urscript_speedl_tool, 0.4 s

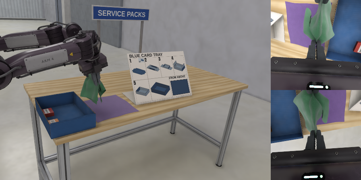R -149 330 896, 11 94 33, 79 -28 54, 3. L -206 322 980, 25 96 14, -79 29 -54, 2. Base. Camera 533, 2 37 93, 100 -7 0

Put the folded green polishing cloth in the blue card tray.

speedl(in_tool([-0.024, 0.035, 0.090, 0.10, 0.00, 0.02]), a=5) # right
rq_move(255) # right
speedl(in_tool([0.003, -0.035, 0.091, -0.09, 0.00, 0.02]), a=5) # left
rq_move(255) # left
set_base([0.000, 0.000, 0.000])
